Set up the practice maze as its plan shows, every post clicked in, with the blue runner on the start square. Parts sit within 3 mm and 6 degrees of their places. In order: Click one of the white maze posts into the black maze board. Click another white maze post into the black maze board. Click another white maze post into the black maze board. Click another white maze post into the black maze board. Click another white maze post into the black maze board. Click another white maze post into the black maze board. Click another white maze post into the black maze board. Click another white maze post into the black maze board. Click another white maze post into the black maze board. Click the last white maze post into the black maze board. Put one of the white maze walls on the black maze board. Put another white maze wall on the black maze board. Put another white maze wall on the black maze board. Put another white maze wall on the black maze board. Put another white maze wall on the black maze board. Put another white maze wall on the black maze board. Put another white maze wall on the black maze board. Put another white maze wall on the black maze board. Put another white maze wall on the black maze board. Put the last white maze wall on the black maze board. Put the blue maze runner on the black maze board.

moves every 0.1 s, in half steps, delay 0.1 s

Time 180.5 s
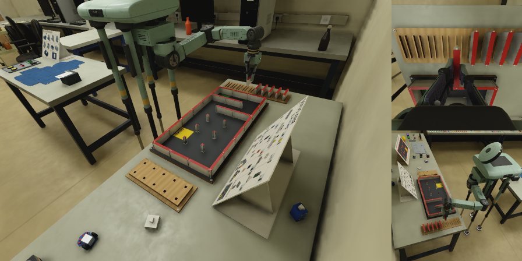C540 R576629520501600500582500443011e518579588

R405502405
R408502407
R408500407
R406500403
R409502405
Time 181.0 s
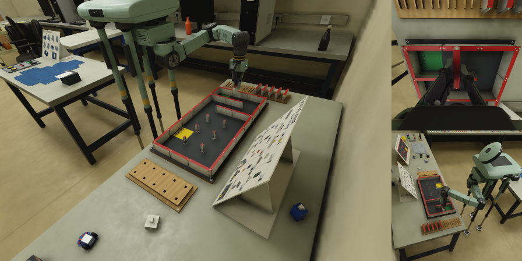C540 R551629495500600501582500443011e524575580

R408502407
R406500403
R407500406
R415500414
R426502424
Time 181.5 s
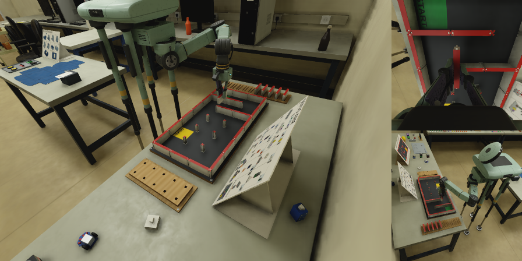C540 R527629470500600501582500443011e534569560

R450510449
R473518472
R492516490
R498508496
hold
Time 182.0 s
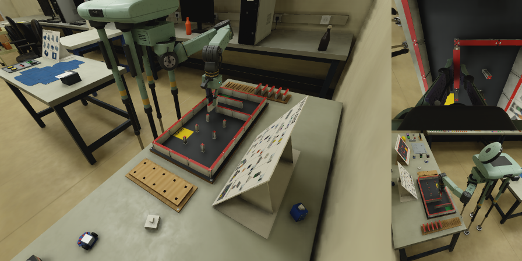C540 R516631459500600501582501443011e539567546

hold
hold
R500508500
R500516500
R500524500
R500528500
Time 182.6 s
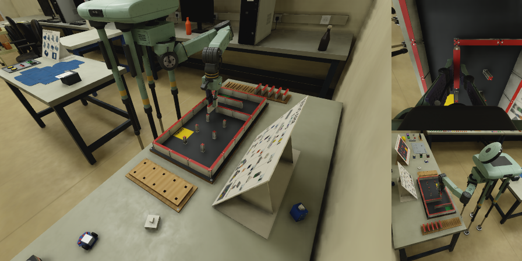C540 R516633459500600500582500443011e539568546

R500536500498500499500
R500542500
R501540498
R501532498
R501518498
